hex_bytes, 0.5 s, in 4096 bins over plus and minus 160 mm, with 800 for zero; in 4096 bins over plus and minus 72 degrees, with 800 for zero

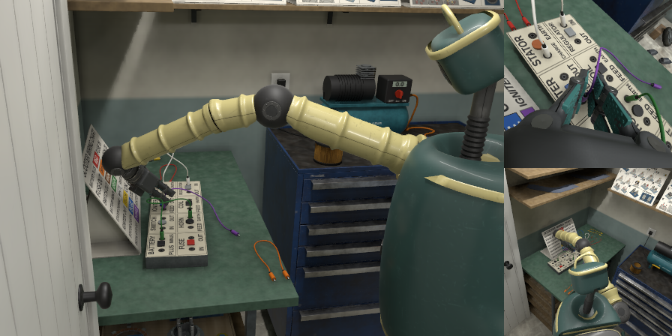R -252 725 1490, 50 70 51, 72 0 -69, 11. Base. Camera 813, 1 38 92, 100 -4 0

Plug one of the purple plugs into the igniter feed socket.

7B6805857800800800FC4800800800
